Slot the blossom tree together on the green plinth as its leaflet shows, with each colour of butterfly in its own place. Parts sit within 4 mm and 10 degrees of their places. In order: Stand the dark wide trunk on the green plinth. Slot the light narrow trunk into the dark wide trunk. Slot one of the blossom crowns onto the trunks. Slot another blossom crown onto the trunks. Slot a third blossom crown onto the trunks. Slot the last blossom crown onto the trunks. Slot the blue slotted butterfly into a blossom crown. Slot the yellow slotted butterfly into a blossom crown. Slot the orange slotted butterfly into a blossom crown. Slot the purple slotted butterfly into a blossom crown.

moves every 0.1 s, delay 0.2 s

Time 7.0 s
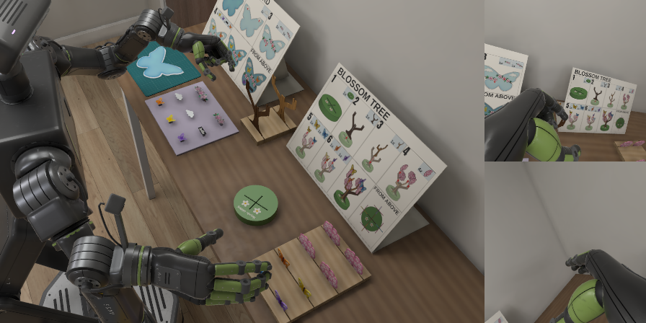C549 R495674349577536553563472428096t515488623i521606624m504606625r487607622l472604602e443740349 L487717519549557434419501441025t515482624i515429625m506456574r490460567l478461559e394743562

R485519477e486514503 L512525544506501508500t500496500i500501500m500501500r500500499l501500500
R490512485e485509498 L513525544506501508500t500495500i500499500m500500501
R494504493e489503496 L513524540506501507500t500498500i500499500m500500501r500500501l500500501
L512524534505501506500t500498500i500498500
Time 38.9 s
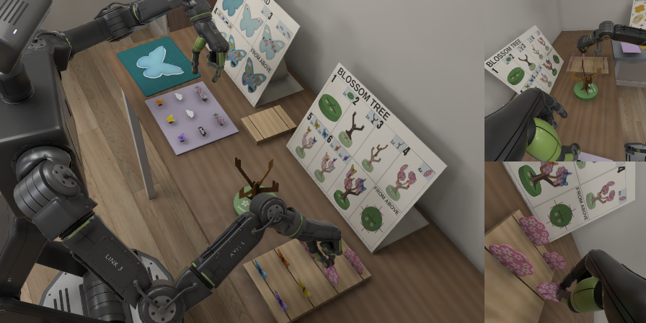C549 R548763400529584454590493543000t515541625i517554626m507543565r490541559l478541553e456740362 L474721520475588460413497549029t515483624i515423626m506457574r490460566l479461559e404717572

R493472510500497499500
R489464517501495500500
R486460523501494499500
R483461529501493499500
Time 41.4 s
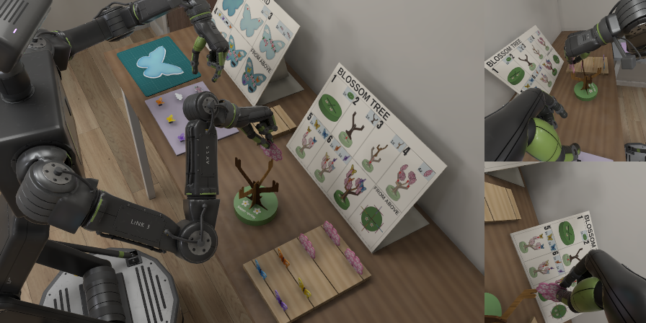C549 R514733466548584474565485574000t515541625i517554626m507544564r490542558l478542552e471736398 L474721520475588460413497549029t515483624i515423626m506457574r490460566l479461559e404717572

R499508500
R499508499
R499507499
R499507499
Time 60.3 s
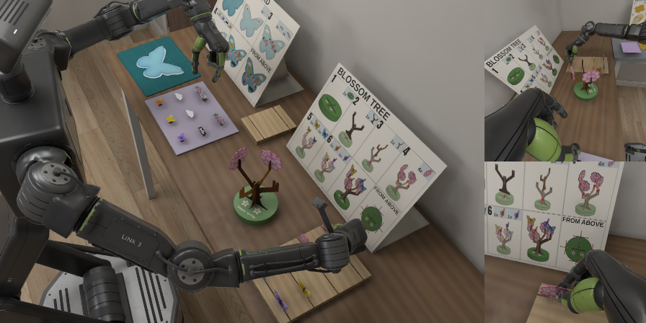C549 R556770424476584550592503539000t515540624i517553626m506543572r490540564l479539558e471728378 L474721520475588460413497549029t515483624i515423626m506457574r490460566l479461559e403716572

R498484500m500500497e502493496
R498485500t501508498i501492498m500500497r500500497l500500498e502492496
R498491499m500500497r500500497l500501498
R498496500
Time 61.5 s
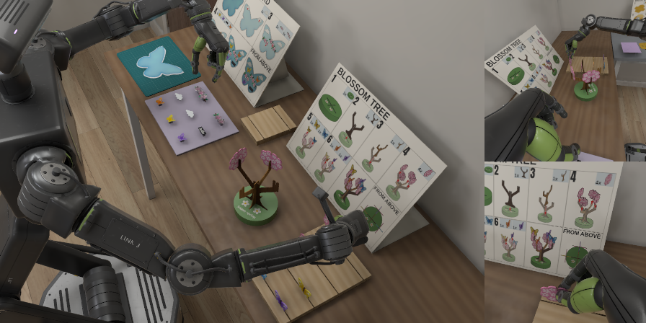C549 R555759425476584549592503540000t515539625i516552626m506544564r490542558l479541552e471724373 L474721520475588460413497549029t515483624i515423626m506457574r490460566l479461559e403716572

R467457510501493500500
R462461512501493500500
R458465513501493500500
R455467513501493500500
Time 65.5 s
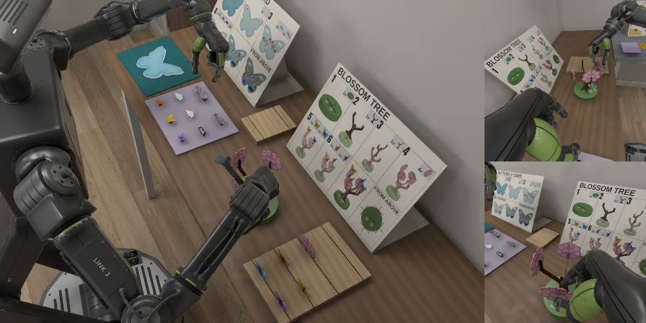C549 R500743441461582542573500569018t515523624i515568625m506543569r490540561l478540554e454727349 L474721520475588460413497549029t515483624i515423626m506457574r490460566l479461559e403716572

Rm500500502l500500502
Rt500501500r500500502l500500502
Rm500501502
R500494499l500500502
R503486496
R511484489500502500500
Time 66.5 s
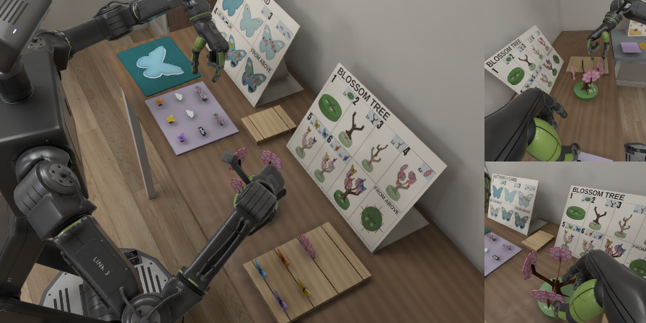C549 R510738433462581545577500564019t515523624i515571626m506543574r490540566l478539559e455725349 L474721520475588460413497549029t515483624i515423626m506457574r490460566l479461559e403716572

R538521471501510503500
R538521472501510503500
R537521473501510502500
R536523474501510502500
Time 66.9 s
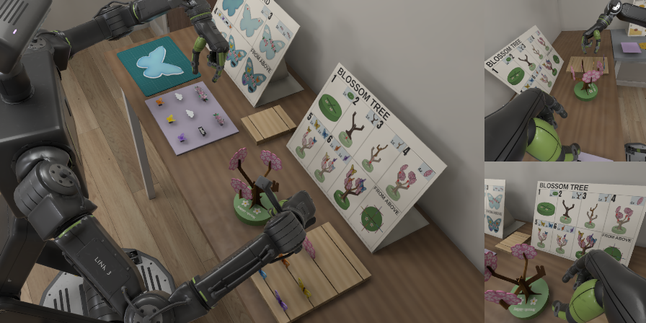C549 R525746422465578551584503554019t515523624i515571626m506543574r490540566l478539559e457726352 L474721520475588460413497549029t515483624i515423626m506457574r490460566l479461559e403716572

R532526477501509502500
R522526485501507501500
R509521497500504500500
R501513503
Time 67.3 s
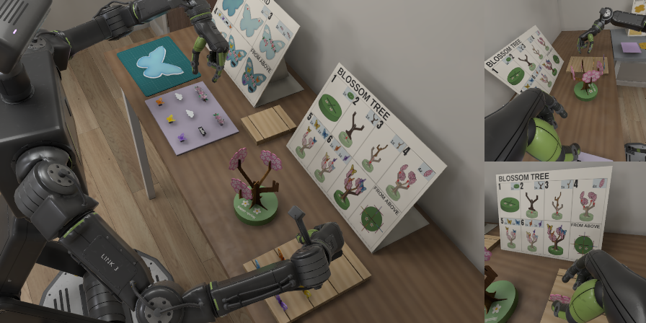C549 R541758410469575558591505541019t515523624i515571626m506543574r490540566l478539559e460729358 L474721520475588460413497549029t515483624i515423626m506457574r490460566l479461559e403716572

R498505503
R498500501500501500500
hold
hold
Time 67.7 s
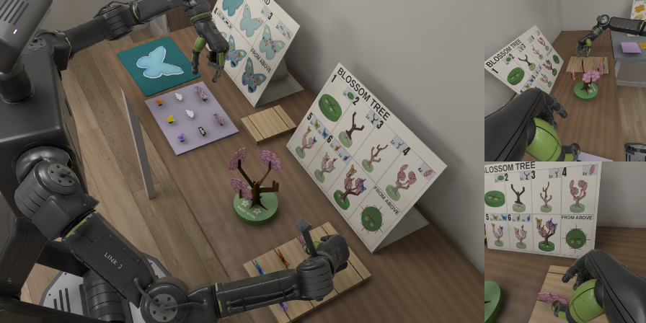C549 R542762411470575558591505540019t515523624i515571626m506543574r490540566l478539559e460730359 L474721520475588460413497549029t515483624i515423626m506457574r490460566l479461559e403716572

R498503503t500505500i500494500
R497508505
R496511507i500494500e497504501
R495512507501501499500t500504500i500494500e497505500
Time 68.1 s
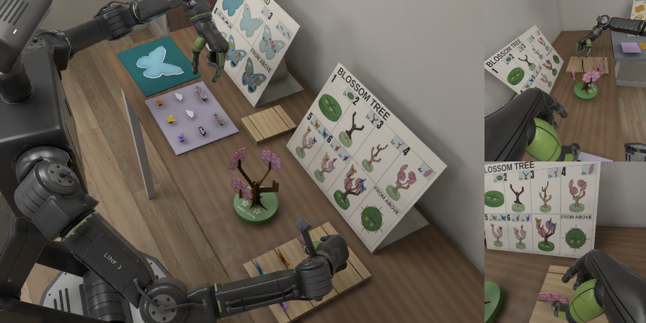C549 R541763412470575559592506540015t515525624i515568626m506543574r490540566l478539559e460731359 L474721520475588460413497549029t515483624i515423626m506457574r490460566l479461559e403716572

R495512506t500504500i501494500e497506501
R496509506t500504500i501493500
R497504504t500504500i501494500
Rt499504500i500494500
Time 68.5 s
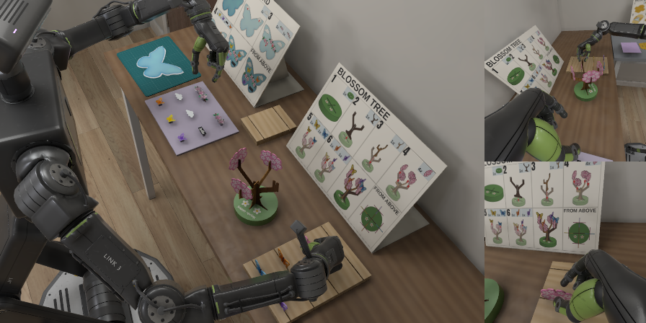C549 R540769414471575560592505539006t515531624i516561626m506543574r490540566l478539559e458733359 L474721520475588460413497549029t515483624i515423626m506457574r490460566l479461559e403716572

R499499500t499504500i500494500
Rt500504500i501494499
Rt500505500
Rt500505500
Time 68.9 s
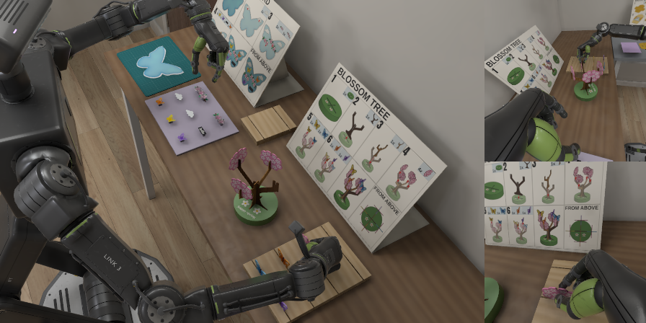C549 R540770415471575560592505539000t515535624i516554626m506543574r490540566l478539559e458734359 L474721520475588460413497549029t515483624i515423626m506457574r490460566l479461559e403716572

Rt500502499i500498499
Rt501505498i501493498m500500498r500500498l501501499
Rt501505497i501492497m500500497r500500497l501500497
R498498501t501506498i501492497m500500497
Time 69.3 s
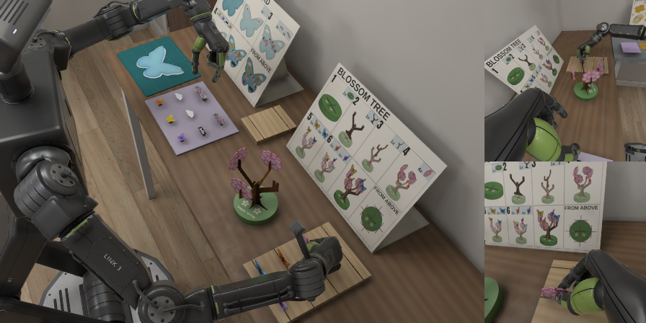C549 R540770415471575560592505539000t515538625i517552625m506543574r490540566l478539559e458734359 L474721520475588460413497549029t515483624i515423626m506457574r490460566l479461559e403716572

R498493501t501507498m500500497r500500497l500500497
R499488500i501494498m500500497r500500497
R499485499m500500497l501501498
R499485500m500500497r500500497l501501498
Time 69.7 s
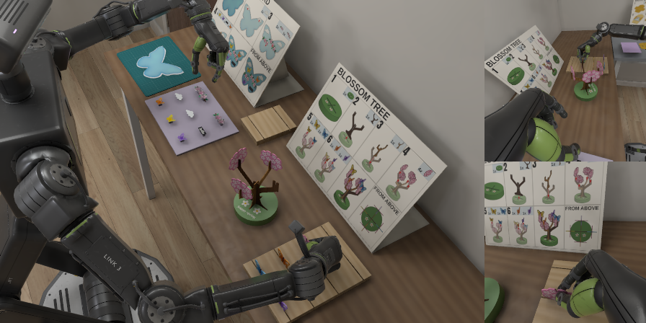C549 R540768415471575560592505539000t515537624i517550625m506543570r490540562l479539556e458733359 L474721520475588460413497549029t515483624i515423626m506457574r490460566l479461559e403716572

R499490500
Rm500500497r500501498l500501498
hold
hold
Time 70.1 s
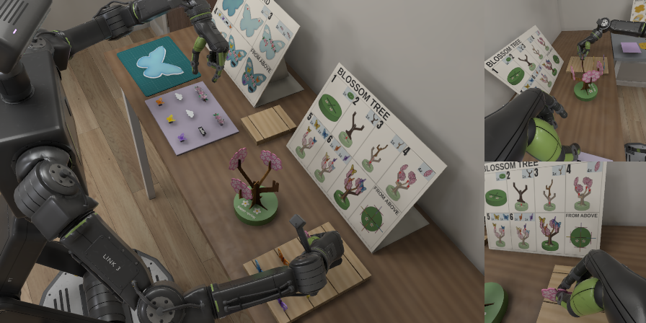C549 R540764415471575559592505539000t515538624i517550625m507543567r490540559l479540553e459732358 L474721520475588460413497549029t515483624i515423626m506457574r490460566l479461559e403716572

R498490502499501501500m500501499r500501499
R497480503497503504500
R495472506492507509500
R492468509488511513500
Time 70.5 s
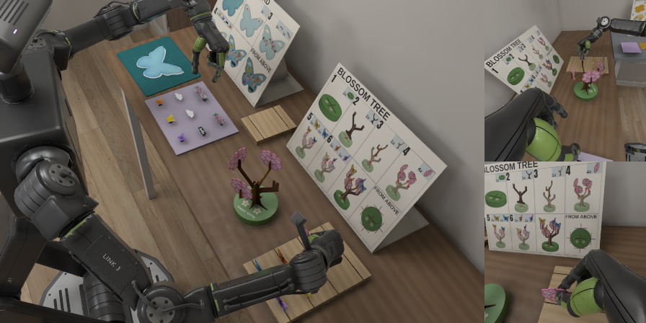C549 R540760415470575559593508537000t515538624i517550625m507544565r490541558l479541552e459730357 L474721520475588460413497549029t515483624i515423626m506457574r490460566l479461559e403716572

R489465513486516513500
R487465515486520511500
R484468517487523506500
R481472519489525502500
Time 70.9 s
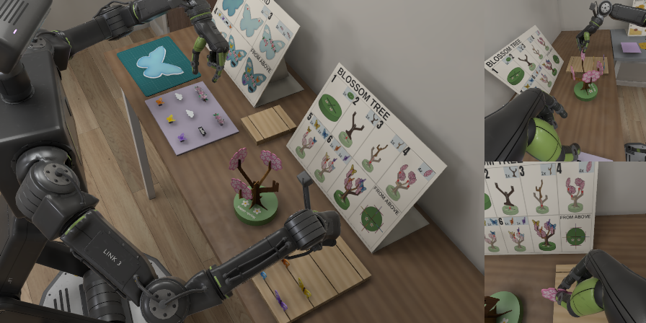C549 R536746420469580551595530511000t515538624i517550625m507544565r490542558l479541552e463720356 L474721520475588460413497549029t515483624i515423626m506457574r490460566l479461559e403716572

R480475520493526498500
R480476520496526494500
R479478520499525491500
R480480519502525489500
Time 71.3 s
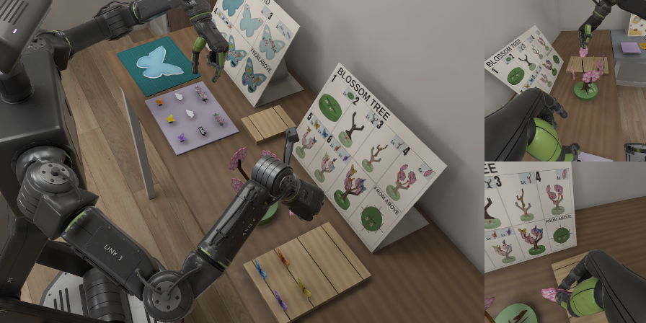C549 R528735429490587548592526471000t515538624i517550625m507544565r490542558l479541552e465716357 L474721520475588460413497549029t515483624i515423626m506457574r490460566l479461559e403716572

R480482518504524487500
R481485518505522486500e509504516
R482491517506520487500
R484498515507517488500
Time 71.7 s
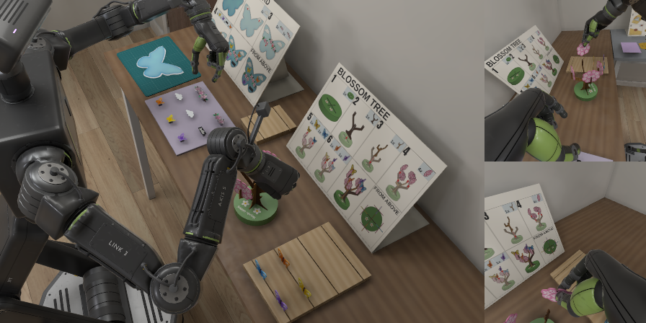C549 R521728437526583549579511440000t515538624i517550625m507544565r490542558l479541552e468718362 L474721520475588460413497549029t515483624i515423626m506457574r490460566l479461559e403716572

R489506510505510492500
R494511505502504496500
R497508501
hold
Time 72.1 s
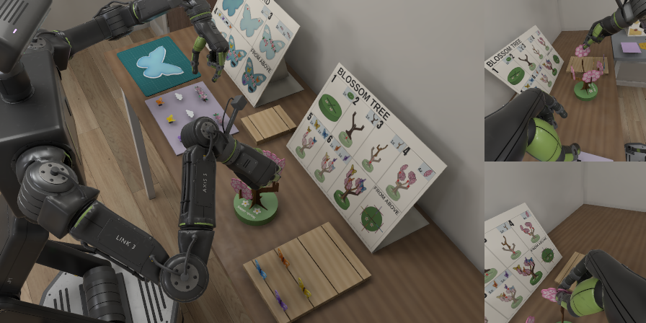C549 R517729441544575549569506428000t515538624i517550625m507544565r490542558l479541552e469722367 L474721520475588460413497549029t515483624i515423626m506457574r490460566l479461559e403716572

R499500499
hold
hold
hold
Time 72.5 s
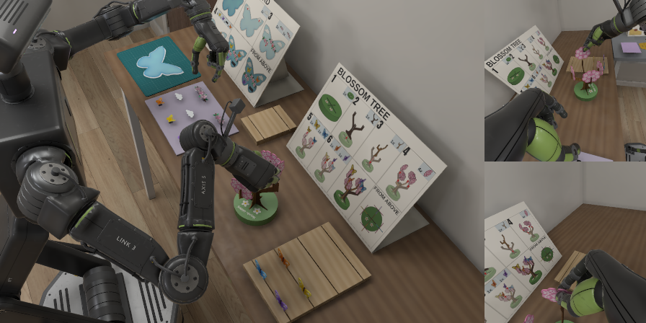C549 R517730441544575549569506428000t515538624i517550625m507544565r490542558l479541552e469723367 L474721520475588460413497549029t515483624i515423626m506457574r490460566l479461559e403716572

R499502500500502499500
R499506500500503498500
R499509501
R499509500
R499508500
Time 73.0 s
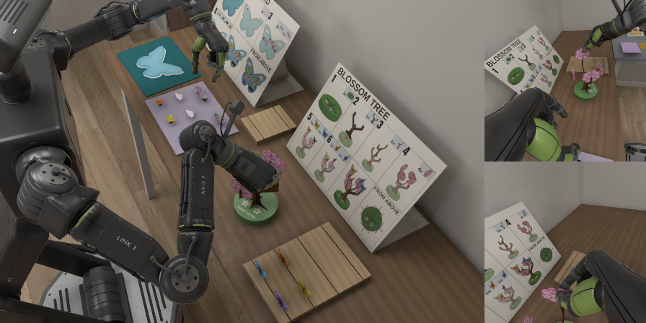C549 R517732441547575547567505426000t515538624i517550625m507544565r490542558l479541552e469724368 L474721520475588460413497549029t515483624i515423626m506457574r490460566l479461559e403716572

R499508500
R499509500
R499508499
R499506499
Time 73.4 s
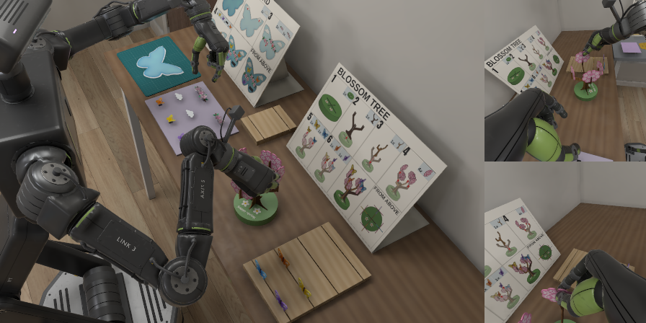C549 R517737442547575548567505426000t515538624i517550625m507544565r490542558l479541552e467726367 L474721520475588460413497549029t515483624i515423626m506457574r490460566l479461559e403716572

R499504500
R499502500
hold
hold
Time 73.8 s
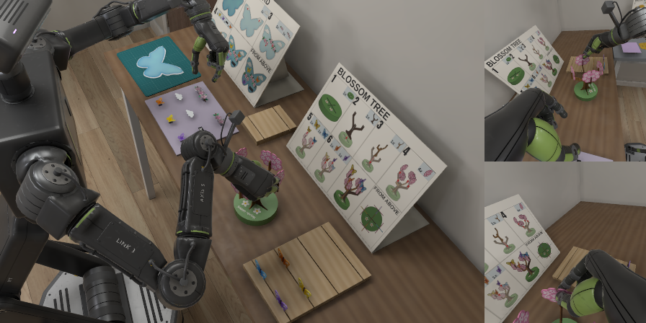C549 R518739442547574548567505426000t515538624i517550625m507544565r490542558l479541552e467727367 L474721520475588460413497549029t515483624i515423626m506457574r490460566l479461559e403716572

Rt500503499i500496499
Rt500499500i500499500
Rt500498500i500502500
Rt500496500i499504500
Rt500490500i498515500m500500502r500500502l500499502
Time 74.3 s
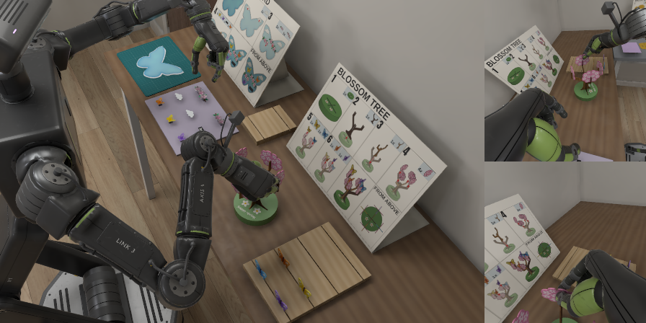C549 R517739442547575548567505426000t515536624i517551625m507544565r490542558l479541552e467727367 L474721520475588460413497549029t515483624i515423626m506457574r490460566l479461559e403716572

Rt500483499i498520498m500499505r500499504l500498503
Rt500489500i499519499m500500506l500499505
Rt500496500i499510500m500501504r500500504
Ri500503501m500501503r499501503l500500503
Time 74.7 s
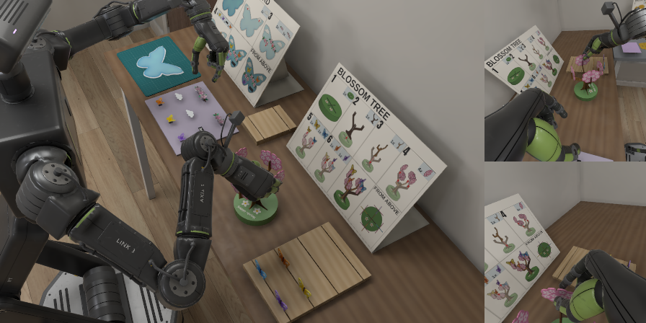C549 R517740442547575547567505426015t515524624i515564625m507544568r490541561l479539555e467727367 L474721520475588460413497549029t515483624i515423626m506457574r490460566l479461559e403716572

Rr500500502
Ri500499500m500500502r500500502l500500502
hold
R497495497m500500502r500499502e501495498
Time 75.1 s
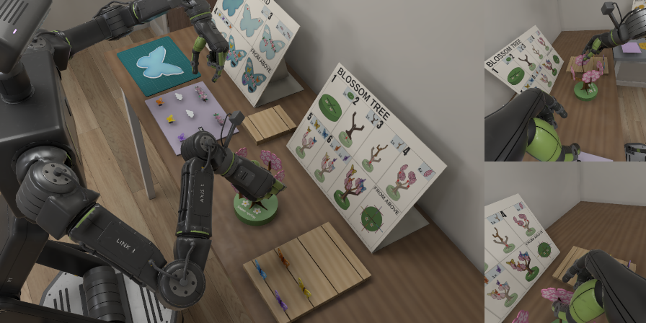C549 R517740442547575547567505426020t515523624i515571625m507544572r490541564l478539559e467727367 L474721520475588460413497549029t515483624i515423626m506457574r490460566l479461559e403716572

R494487494e501492495
R491483489496497500500m500499501e500490492
R489486484488492501500e499485487
R489492481482489502500
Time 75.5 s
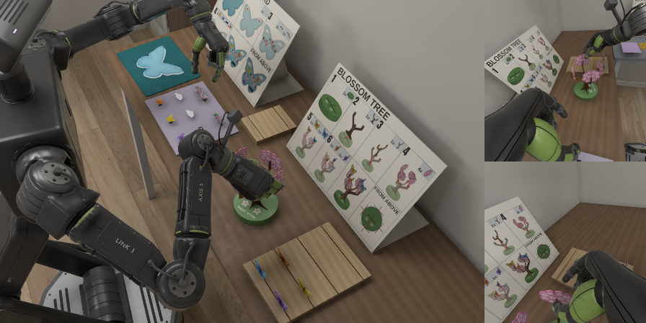C549 R515735439546576547569503427019t515523624i515571625m507544574r490540566l478539560e467724364 L474721520475588460413497549029t515483624i515423626m506457574r490460566l479461559e403716572

R490500481479487503500
R491507482477485503500
R492509484477485503500
R492509484477485503500
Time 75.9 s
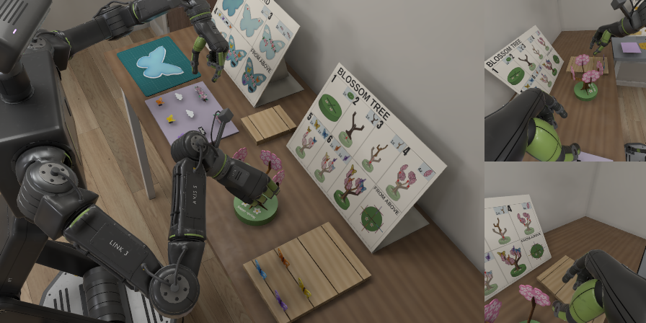C549 R511736430535589529582486444019t515523624i515571625m507543574r490540566l478539560e465718357 L474721520475588460413497549029t515483624i515423626m506457574r490460566l479461559e403716572

R491510484477485502500
R491510484477485502500
R491511484477485503500
R492512486477486503500
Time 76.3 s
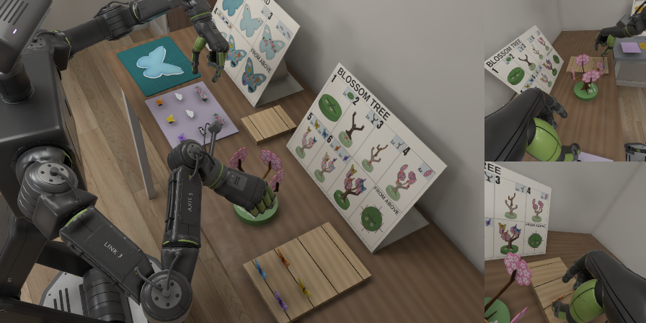C549 R507741422528596503592474472019t515523624i515571625m507543574r490540566l478539560e462714352 L474721520475588460413497549029t515483624i515423626m506457574r490460566l479461559e403716572

R493514488477486502500e498495496
R494517491477485502500e499497498
R495519494477485503500e501501502
R495522496477485503500e502504503
